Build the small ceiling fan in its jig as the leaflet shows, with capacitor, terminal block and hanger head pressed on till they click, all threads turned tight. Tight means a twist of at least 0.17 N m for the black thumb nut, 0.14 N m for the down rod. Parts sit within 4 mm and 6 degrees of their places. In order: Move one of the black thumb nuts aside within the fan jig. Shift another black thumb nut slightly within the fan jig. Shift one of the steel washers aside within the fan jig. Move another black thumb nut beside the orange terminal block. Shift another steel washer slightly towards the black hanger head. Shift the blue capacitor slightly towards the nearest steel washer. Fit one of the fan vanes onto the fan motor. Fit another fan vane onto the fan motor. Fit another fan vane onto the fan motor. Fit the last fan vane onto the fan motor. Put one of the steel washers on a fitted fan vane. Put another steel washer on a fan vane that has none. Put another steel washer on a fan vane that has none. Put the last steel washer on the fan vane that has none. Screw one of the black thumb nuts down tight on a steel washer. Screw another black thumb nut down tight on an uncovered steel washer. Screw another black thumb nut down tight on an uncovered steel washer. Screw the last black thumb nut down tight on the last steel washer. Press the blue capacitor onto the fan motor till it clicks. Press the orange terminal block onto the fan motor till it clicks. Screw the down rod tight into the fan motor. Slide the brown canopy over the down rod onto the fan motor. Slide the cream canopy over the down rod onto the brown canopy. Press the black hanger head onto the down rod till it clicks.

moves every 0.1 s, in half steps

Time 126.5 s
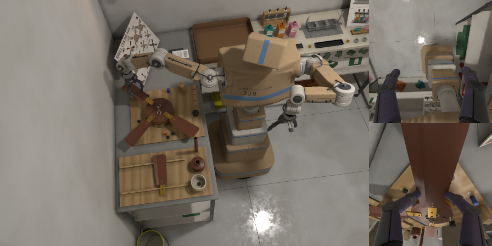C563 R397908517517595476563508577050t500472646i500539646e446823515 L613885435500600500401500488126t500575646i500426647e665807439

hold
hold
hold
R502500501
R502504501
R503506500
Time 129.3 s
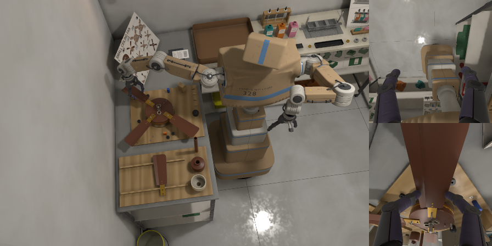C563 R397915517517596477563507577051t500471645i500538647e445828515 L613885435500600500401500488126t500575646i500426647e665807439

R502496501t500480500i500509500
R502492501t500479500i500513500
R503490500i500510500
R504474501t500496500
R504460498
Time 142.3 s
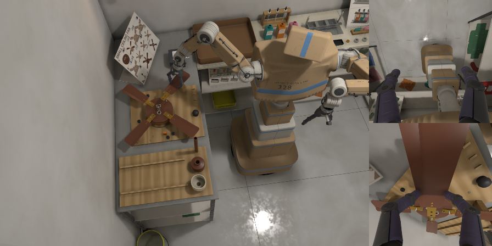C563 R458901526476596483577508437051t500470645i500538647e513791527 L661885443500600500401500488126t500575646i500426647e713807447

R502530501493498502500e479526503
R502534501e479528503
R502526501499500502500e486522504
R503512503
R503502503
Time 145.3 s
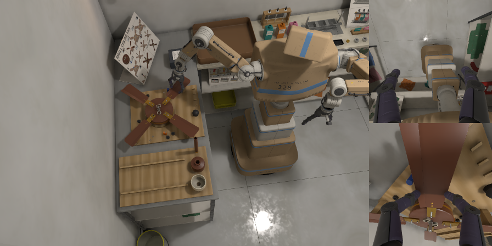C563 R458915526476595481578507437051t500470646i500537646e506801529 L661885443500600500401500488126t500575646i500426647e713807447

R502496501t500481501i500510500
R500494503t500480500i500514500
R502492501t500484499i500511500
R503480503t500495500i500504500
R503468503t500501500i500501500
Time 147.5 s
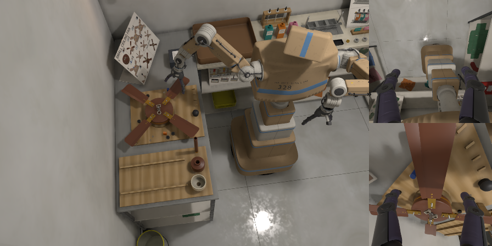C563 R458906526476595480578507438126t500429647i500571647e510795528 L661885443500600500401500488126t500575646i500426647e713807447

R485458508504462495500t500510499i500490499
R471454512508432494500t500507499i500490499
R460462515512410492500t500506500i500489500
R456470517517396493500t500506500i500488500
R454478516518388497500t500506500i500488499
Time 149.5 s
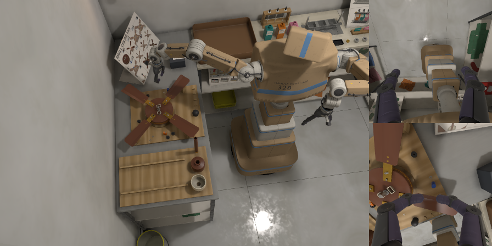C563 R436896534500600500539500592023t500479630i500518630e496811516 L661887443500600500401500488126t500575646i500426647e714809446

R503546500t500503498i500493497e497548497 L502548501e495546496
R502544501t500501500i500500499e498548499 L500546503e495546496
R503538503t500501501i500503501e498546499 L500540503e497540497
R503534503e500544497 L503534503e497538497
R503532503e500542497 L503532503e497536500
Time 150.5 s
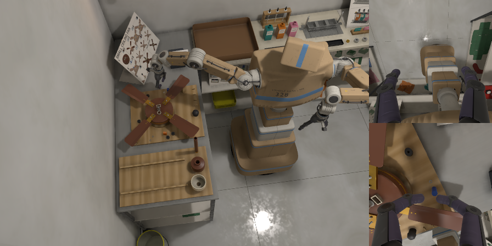C563 R436911534500600499539500592021t500480630i500518630e497827516 L662902443500600500401500488126t500575646i500426647e714824446

hold
R504514501
R504532501
R504548501
R504558501
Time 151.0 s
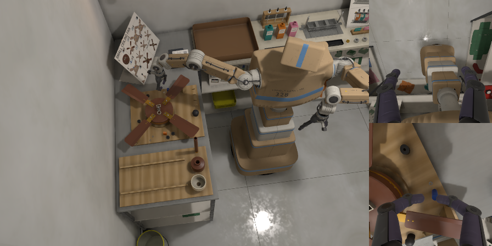C563 R437919534500600499539500592021t500480630i500518630e496830516 L661902443500600500401500488126t500575646i500426647e714824446

R503566503
R502568501e489550509
R502558501e494546510
R503546500e492544503
R503534503
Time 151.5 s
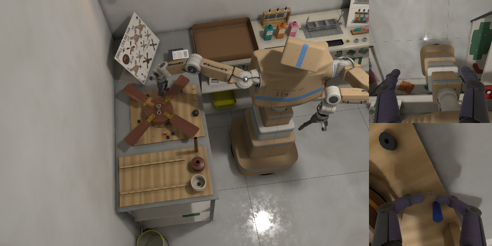C563 R437935534501600499539501592021t500480630i500518630e493842519 L661902443500600500401500488126t500575646i500426647e714824446

R504524501
hold
R502502501
R502500501i500501501
Rt500500501 L500498503
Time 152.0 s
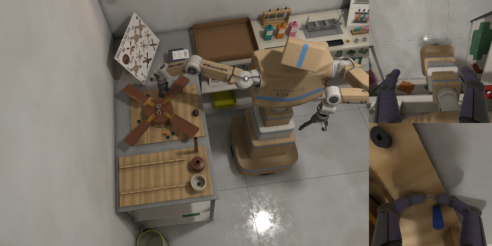C563 R437938534500600500539500592021t500480629i500518630e493844519 L662902443500600500401500488126t500575646i500426647e714824446

Rt500505501i500496501
hold
Ri500495500
R503498500t500503500i500495500
Rt500503500i500495500
R503498503t500503500i500495500
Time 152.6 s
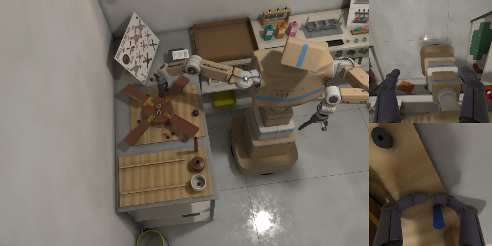C563 R437938534500600500539500592011t500486630i500513630e493844519 L661902443500600500401500488126t500575646i500426647e713824446

Rt500503500i500495500
Rt500504500i500495500
Rt500504500i500495500
Rt500500499i500498499
Rt500502497i500495496
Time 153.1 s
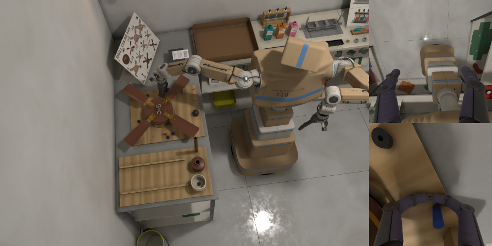C563 R437937534500600500539500592005t500488631i500510631e493844519 L661902443500600500401500488126t500575646i500426647e714824446

hold
Rt500504498i500494497
hold
R503494500
R503490500
R503484503
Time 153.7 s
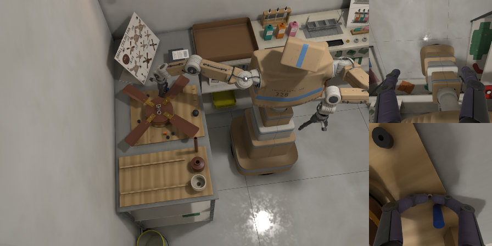C563 R437937534500600500539500592005t500487630i500509631e493844519 L661902443500600500401500488126t500575646i500426647e714824446

R503480503
R503474503
R503470503
R503460503
R504448498500498500500
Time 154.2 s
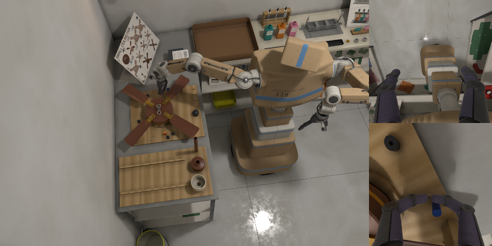C563 R437930534500600500539500592005t500487630i500509631e494838518 L661902443500600500401500488126t500575646i500426647e714824446

R507430482500484500500
R513416461500466500500
R521428431498442499500
R526448406498422499500
R527472399498416499500
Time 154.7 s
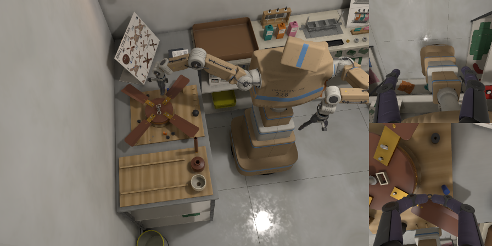C563 R440913520500600501500499600005t500487630i500509631e498819510 L662902443500600500401500488126t500575646i500426647e714824446

R525490408498424499500
R517500444497452497500
R509504481496480499500
R504510498
R503514503
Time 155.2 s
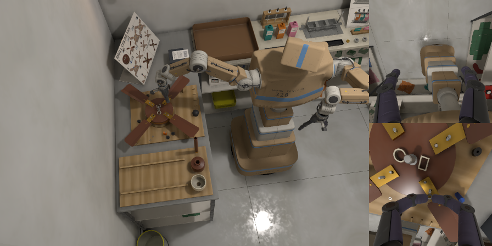C563 R444913507500600500462500593005t500487630i500509631e499815502 L661902443500600500401500488126t500575646i500426647e714824446

R502510501
hold
hold
hold
R503500503
R502504504
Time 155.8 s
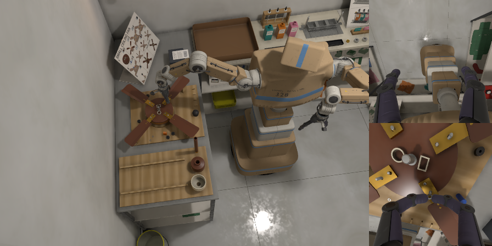C563 R444915507500600499463501593005t500487630i500509631e499816502 L661902443500600500401500488126t500575646i500426647e714824446

R502508504
R502508501
R502508501502500501500
R502508501
R503508503
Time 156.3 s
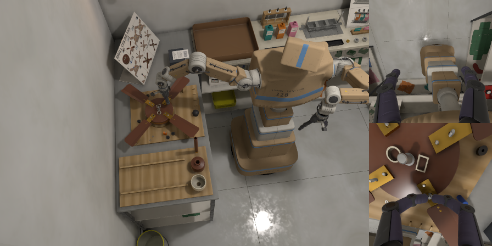C563 R444918507500600500463500593005t500487630i500509631e498818502 L661902443500600500401500488126t500575646i500426647e714824446

R503508503
hold
R502500501
hold
hold
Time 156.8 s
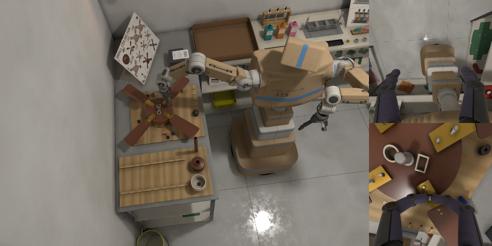C563 R444920507500600500463500593005t500487630i500509631e497819502 L661902443500600500401500488126t500575646i500426647e714824446

Rt500503499i500496498
R502498504t500501499i500498499
Rt500499500i500501500
R502492501t500496500i500503500
R502474501t500494500i500506500
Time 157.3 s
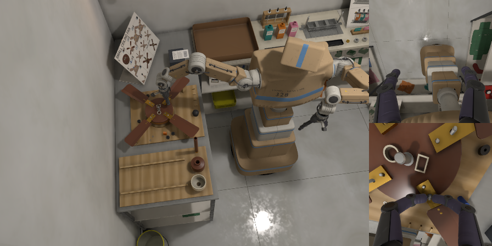C563 R444919507500600500463500593009t500485630i500511631e498819502 L661902443500600500401500488126t500575646i500426647e714824446

R503460503500506500500t500494500i500509500
R504470501498538499500
R503488500498574499500
R505496497500598500500e500504524
R512498492500606500500
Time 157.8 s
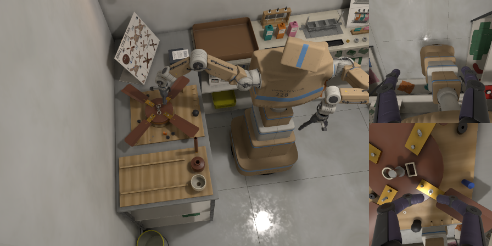C563 R444914506500600500519500598022t500480630i500519631e499816505 L661902443500600500401500488126t500575646i500426647e714824446

R523498486500612500500
R528498480500612500500
R536498471501612498500
R546500463501612498500
R555504455500610500500
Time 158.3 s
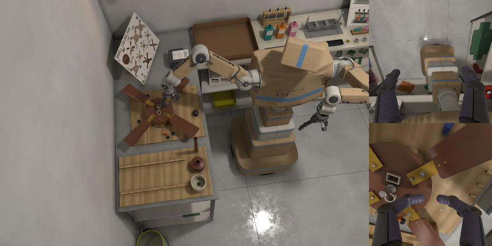C563 R454915498500600500594500534023t500480630i500519631e502814512 L661902443500600500401500488126t500575646i500426647e714824446

R562508448500608500500
R571514440498606499500
R578522435498598499500
R574532440500582497500
R562542448500564497500
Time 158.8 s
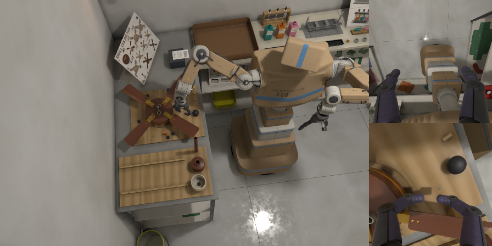C563 R472922481500600500586500449023t500480630i500519631e501818518 L661902443500600500401500488126t500575646i500426647e713824446

R538538469498540499500
R519530487500518500500
R507514498500506500500
hold
hold
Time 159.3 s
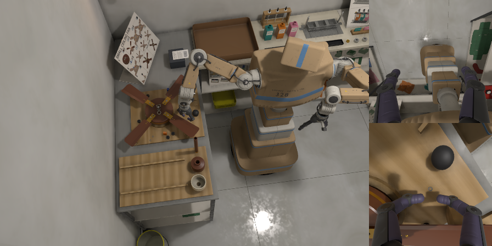C563 R476928478500600500578500438023t500480630i500519631e498823516 L661902443500600500401500488126t500575646i500426647e714824446

R500510503
R500524503
R502532501
R502532501
R502526501
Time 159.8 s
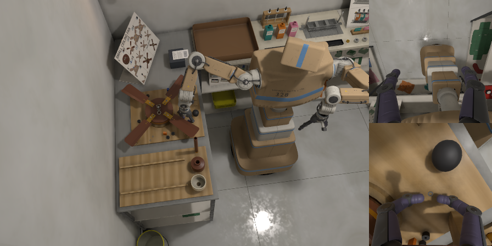C563 R476935478500600500579500438023t500480630i500519631e496827514 L661902443500600500401500488126t500575646i500426647e713824446

R503520503
R502510504
hold
R502498501
hold
Rt500506500i500495500
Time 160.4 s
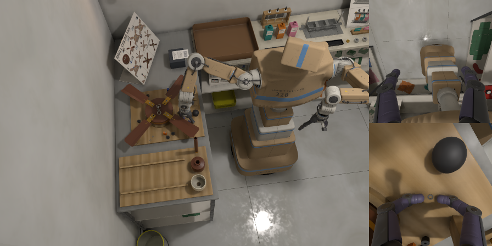C563 R476937478500600500579500438022t500480630i500519630e495828513 L661902443500600500401500488126t500575646i500426647e713824446

hold
Rt500505500i500495500
Rt500503500i500495500
Ri500495500
Rt500503500i500495500
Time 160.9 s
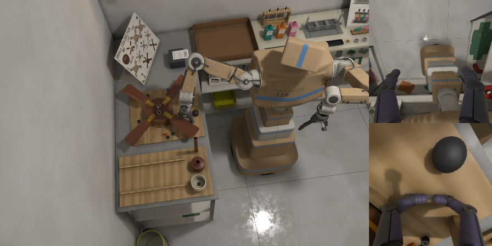C563 R476937478500600500579500438008t500487630i500512630e495828513 L661902443500600500401500488126t500575646i500426647e713824446

Rt500503500i500495500
Rt500504500i500495500
Rt500500499i500498499
Rt500502498i500495497
hold
Rt500504498i500494497
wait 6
R500494503
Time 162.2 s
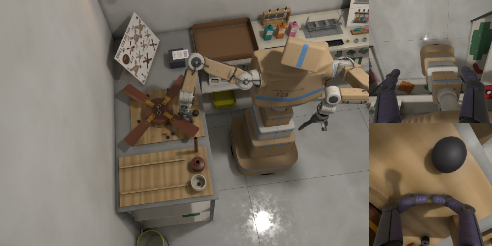C563 R476937478500600500579500438006t500487630i500510631e495828513 L661902443500600500401500488126t500575646i500426647e713824446

R500490503
R502486501
R503480500
R502462501
R500444503
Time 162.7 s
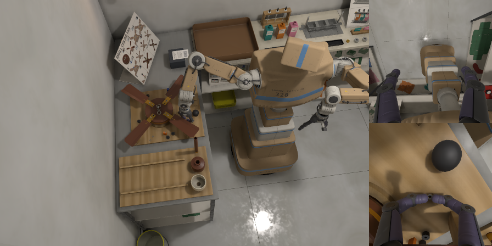C563 R475933478500600500579500438006t500487630i500510631e497826514 L661902443500600500401500488126t500575646i500426647e714824446

R503416503498500499500
R500396503498494499500
R485408502500470500500
R465436504501444498500
R446460504501416498500
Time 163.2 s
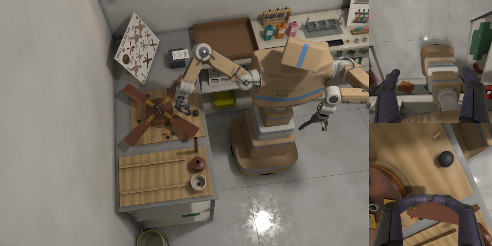C563 R472912479500600500590500457006t500487630i500510631e503814516 L662902443500600500401500488126t500575646i500426647e713824446

R434474503500396500500
R431486503499388502500
R431494506499386502500
R431504506499386502500
R438512504499394502500
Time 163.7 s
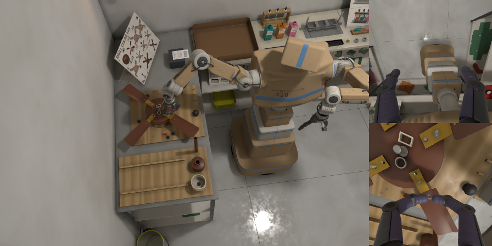C563 R453909479501600500585499553006t500487630i500510631e501813502 L661902443500600500401500488126t500575646i500426647e714824446

R459516504499428502500
R480516504500464503500
R495518503500488503500
R500516503
R503510503
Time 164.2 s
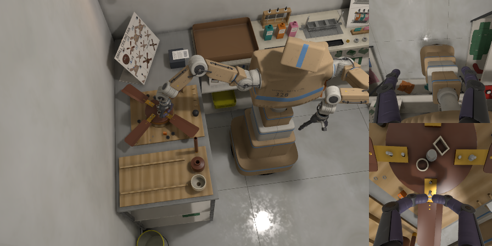C563 R447914479501600500562500579006t500487630i500510631e498817497 L661902443500600500401500488126t500575646i500426647e714824446

hold
R502498501499500502500
hold
hold
hold
R503500503
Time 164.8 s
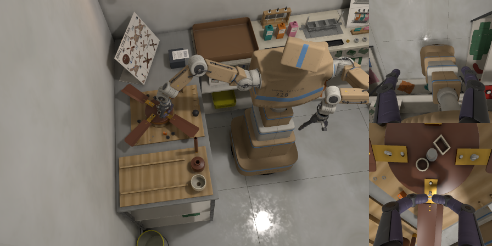C563 R447915479500600500562500579006t500487630i500510631e498818498 L661902443500600500401500488126t500575646i500426647e714824446

R503506503
R503508503
R502508501
R502508501
R503508503
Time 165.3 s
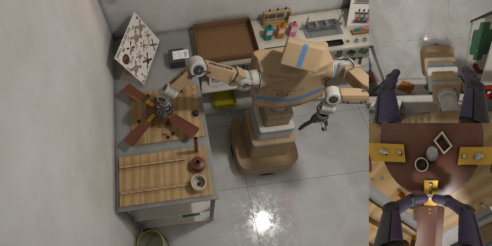C563 R447918479500600500562500579006t500487630i500510631e497819497 L661902443500600500401500488126t500575646i500426647e714824446

R503508503
R502506501
hold
hold
hold
R503498503t500502499i500497499
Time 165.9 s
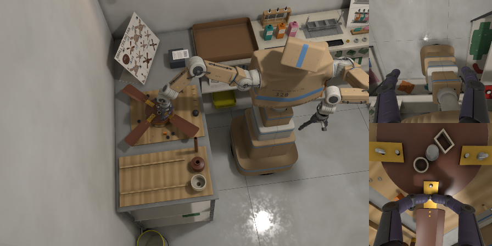C563 R447920479500600500562500579006t500487630i500510631e496820497 L661902443500600500401500488126t500575646i500426647e714824446

Rt500499500i500501500
Rt500497500i500503500
R500492503t500495500i500505500
R502480504t500494500i500508500
R503468503500502500500
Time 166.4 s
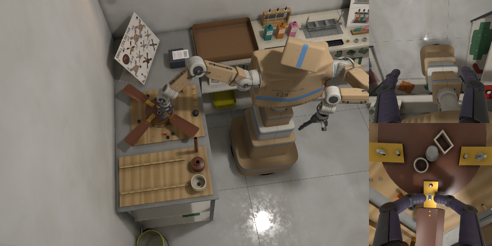C563 R447918479500600500562500579016t500483630i500515631e497819498 L661902443500600500401500488126t500575646i500426647e714824446

R504472498500514500500
R505482494500532500500
R512488486500564500500
R517490478500594500500
R521490473500608500500
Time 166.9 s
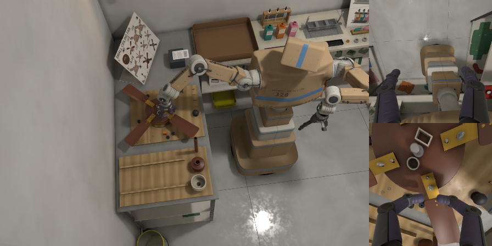C563 R449914476500600500590501544022t500480630i500519631e498818499 L661902443500600500401500488126t500575646i500426647e714824446

R521492473498612499500
R520494475500612497500
R518496473501610498500
R519496472501612498500
R521494473500612500500
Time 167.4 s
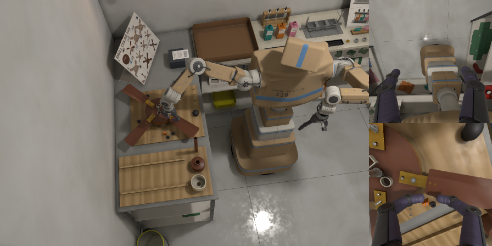C563 R454913468500600500583500445022t500480630i500519631e495823501 L661902443500600500401500488126t500575646i500426647e714824446

R520494475500612500500
R520496475500612500500e494516489
R520496475498612499500e498504485
R520496475498610499500e500498482
R518496476500606500500e500498479
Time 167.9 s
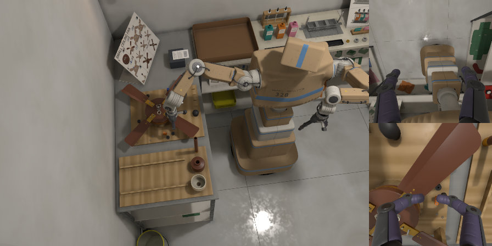C563 R458912460500600500495500400022t500480630i500519631e494826499 L661902443500600500401500488126t500575646i500426647e714824446

R517498478500594500500e499502483
R514498483498578499500e498504487
R509496489498554499500e499500489
R507496495500530500500e501498490
hold
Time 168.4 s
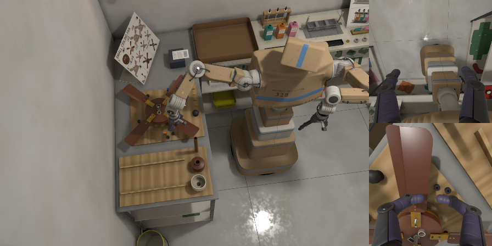C563 R461913456500600500438500421022t500480630i500519631e494825496 L661902443500600500401500488126t500575646i500426647e714824446

hold
hold
B500497500
B500487500
B500474500
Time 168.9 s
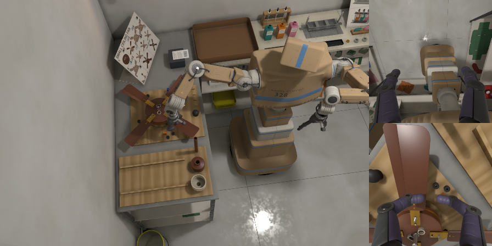C563 R458912456500600500438500421022t500480630i500519631e492825496 L659902443500600500401500488126t500575646i500426647e711824445

B500462500
B501452500
B501447500
B501448500
B501450500
